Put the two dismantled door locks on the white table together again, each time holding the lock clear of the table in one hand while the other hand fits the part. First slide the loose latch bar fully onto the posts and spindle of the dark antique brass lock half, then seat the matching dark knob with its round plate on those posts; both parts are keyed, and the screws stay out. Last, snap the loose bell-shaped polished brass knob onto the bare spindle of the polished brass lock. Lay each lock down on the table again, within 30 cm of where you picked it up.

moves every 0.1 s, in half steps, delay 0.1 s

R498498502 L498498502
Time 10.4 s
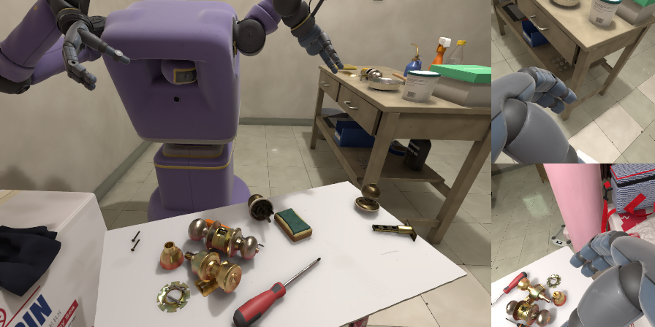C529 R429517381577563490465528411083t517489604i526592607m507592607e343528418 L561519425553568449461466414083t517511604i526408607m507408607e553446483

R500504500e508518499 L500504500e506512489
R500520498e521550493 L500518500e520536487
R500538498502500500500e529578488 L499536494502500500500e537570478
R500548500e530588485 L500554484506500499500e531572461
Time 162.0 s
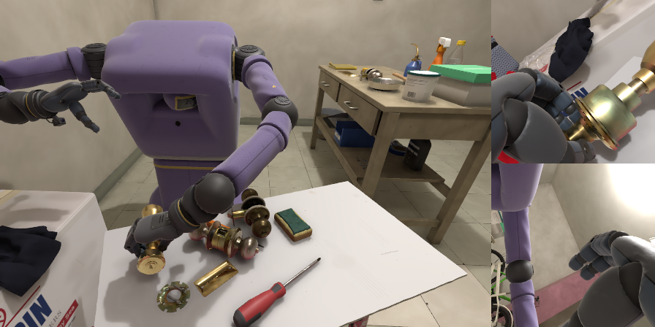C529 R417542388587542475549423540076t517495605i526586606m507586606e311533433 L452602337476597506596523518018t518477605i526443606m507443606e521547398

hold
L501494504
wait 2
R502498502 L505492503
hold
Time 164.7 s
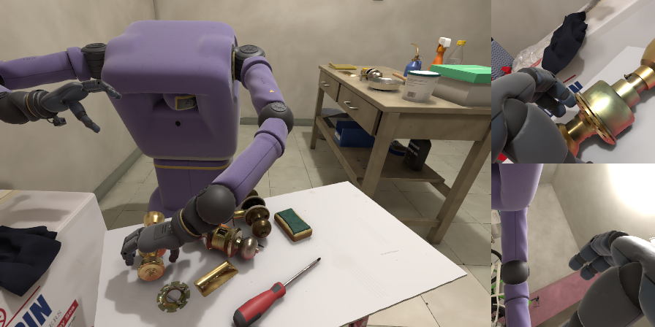C529 R417542388587542475549423540076t517495605i526586606m507586606e311533433 L452606337476597506596523518067t517498605i526416606m507416606e519550398

Li500505501
L502492502
L504474501
L506452499
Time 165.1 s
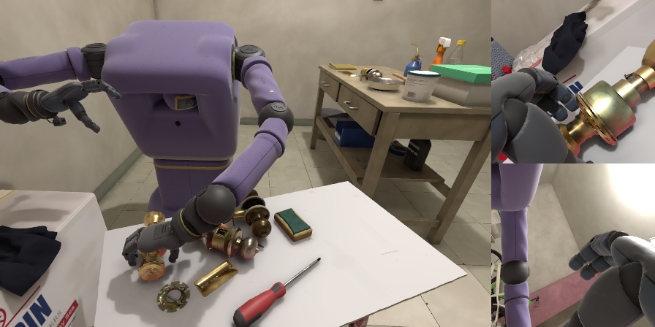C529 R417542388587542475549423540076t517495605i526586606m507586606e311533433 L452605337476597506596523518061t517498605i526422607m507422607e520549398

L510436499e513466494
L514430500498498500500e522462497
L522428509496490499500e545460506
L531426518492484499500e569456516
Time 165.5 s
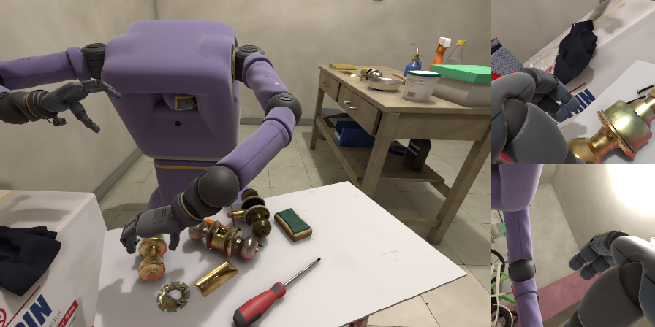C529 R417542388587542475549423540076t517495605i526586606m507586606e311533433 L455592336476597504595523520060t517498605i526422607m507422607e528540398

L540426526490478499500
L543426532488476498500
L543424534488474498500
L543426534488474500500
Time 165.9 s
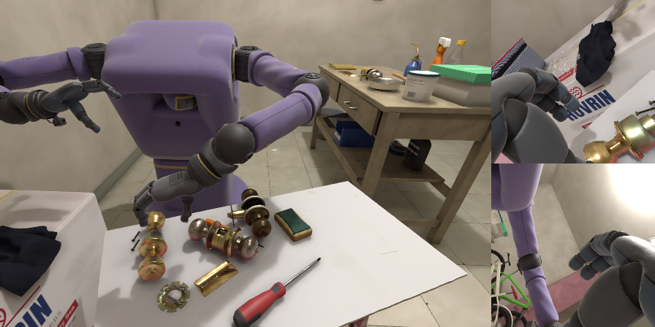C529 R417542388587542475549423540076t517495605i526586606m507586606e311533433 L463577341478597492591523533060t517498605i526422607m507422607e546528405

L543428534488474500500
R500498502 L541432532488476500500e547440544
L532444528492480499500e531454534
L523460521494484499500
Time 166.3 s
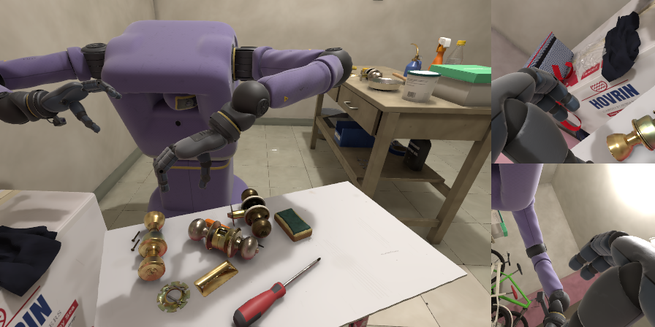C529 R417542388587542475549423540076t517495605i526586606m507586606e311533433 L473562347481596479584527548060t517498605i526422607m507422607e557515415

L512478512
hold
hold
hold
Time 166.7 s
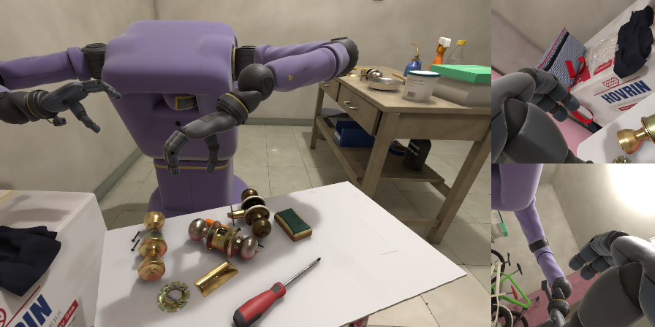C529 R417542388587542475549423540076t517495605i526586606m507586606e311533433 L475558349483596476581527552060t517498605i526422607m507422607e559514417

hold
hold
L500498500
hold
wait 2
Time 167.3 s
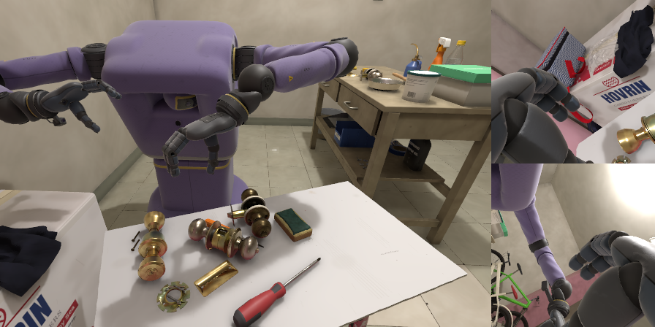C529 R417542388587542475549423540076t517495605i526586606m507586606e311533433 L475558349483596476581527552060t517498605i526422607m507422607e559514417

hold
hold
hold
hold
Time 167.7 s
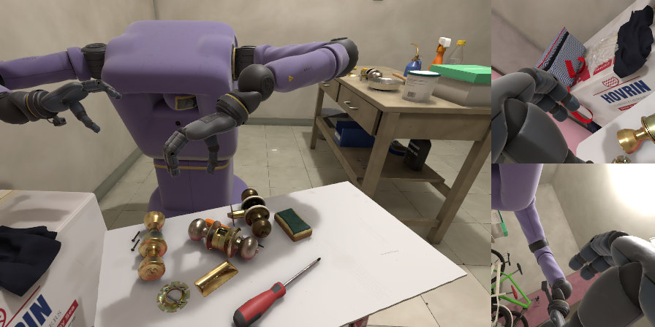C529 R417542388587542475549423540076t517495605i526586606m507586606e311533433 L475558349483596476581527551060t517498605i526422607m507422607e559514417

hold
hold
hold
hold
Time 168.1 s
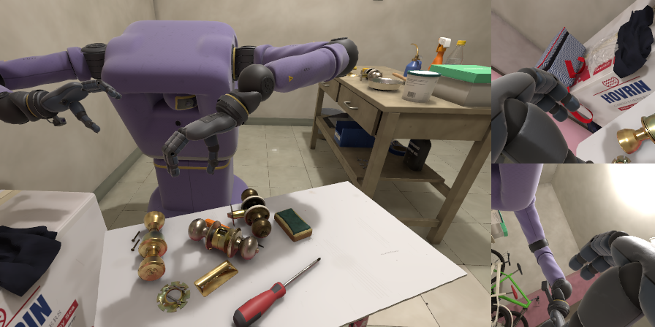C529 R417542388587542475549423540076t517495605i526586606m507586606e311533433 L475558349483596476581527551060t517498605i526422607m507422607e559514417

done
